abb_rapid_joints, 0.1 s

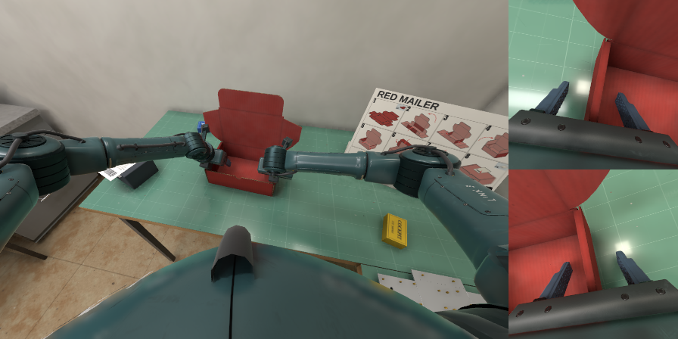R joints 65 27 -93 91 -145 77 -86, 540 -125 26, 49 -17 -86, -33 -94 0, 78. L joints 78 23 -109 73 59 -40 50, 619 96 27, 50 -18 -85, -34 -94 0, 82. Torso joints 426. Base. Head -5 49. Camera 107 -6 551, 66 -5 -75, -8 -100 0
T_ROB_R: MoveAbsJ [65.1,26.6,-92.6,90.6,-144.8,77.1,-85.9], vmax, fine, tool0;
T_ROB_R: g_MoveTo 77.5;
T_ROB_L: MoveAbsJ [78.3,23.3,-109.2,72.9,59.4,-39.5,49.8], vmax, fine, tool0;
T_ROB_L: g_MoveTo 81.6;
Set_torso [425.8];
Set_base [0.0,0.0,0.0];
Set_head [-4.7,48.7];

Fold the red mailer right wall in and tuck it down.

T_ROB_R: MoveAbsJ [65.1,26.7,-92.7,90.6,-145.3,76.6,-86.1], vmax, fine, tool0;
T_ROB_L: MoveAbsJ [78.5,23.4,-109.0,73.1,59.4,-40.1,50.1], vmax, fine, tool0;
Set_base [0.1,0.1,0.0];
Set_head [-4.6,48.7];
